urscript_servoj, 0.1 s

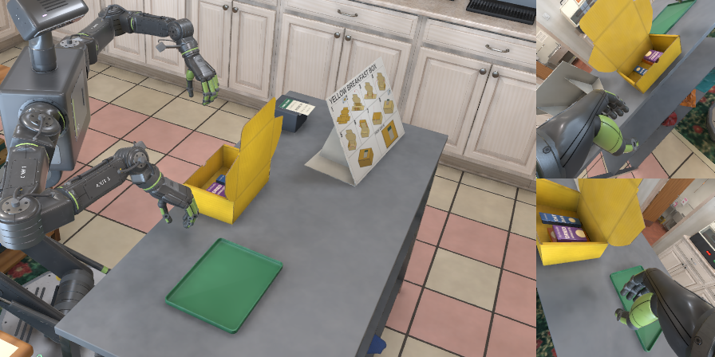R joints 70 86 -69 138 61 -66 52, 382 -289 940, 1 1 -100, 99 11 1, 26, tips 15 27 124, 21 67 125, 4 67 126, -12 68 121, -27 70 109. L joints 91 78 -80 117 99 -63 -6, 421 272 991, -1 -1 -100, -71 70 0, 52, tips 15 -13 124, 21 -80 126, 4 -80 125, -12 -81 121, -27 -83 110. Torso joints 374. Base. Camera 451 -1504 1946, 10 81 -58, 99 -7 8
servoj([1.2221, 1.5009, -1.2043, 2.4123, 1.0707, -1.1541, 0.9029]) # right
rq_move(186) # right
set_thumb([0.015, 0.027, 0.124]) # right
set_index([0.021, 0.067, 0.125]) # right
set_middle([0.004, 0.067, 0.126]) # right
set_ring([-0.012, 0.068, 0.121]) # right
set_little([-0.027, 0.070, 0.109]) # right
servoj([1.5863, 1.3672, -1.3983, 2.0475, 1.7359, -1.0951, -0.0985]) # left
rq_move(117) # left
set_thumb([0.015, -0.013, 0.124]) # left
set_index([0.021, -0.080, 0.126]) # left
set_middle([0.004, -0.080, 0.125]) # left
set_ring([-0.012, -0.081, 0.121]) # left
set_little([-0.027, -0.083, 0.110]) # left
set_torso([0.374])
set_base([0.000, 0.000, 0.0000])

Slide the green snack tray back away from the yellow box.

servoj([1.2065, 1.5478, -1.2002, 2.3892, 1.0315, -1.1948, 1.0006]) # right
set_index([0.021, 0.068, 0.125]) # right
set_middle([0.004, 0.067, 0.125]) # right
set_middle([0.004, -0.081, 0.126]) # left
set_ring([-0.012, -0.081, 0.122]) # left
set_base([0.000, 0.000, -0.0001])
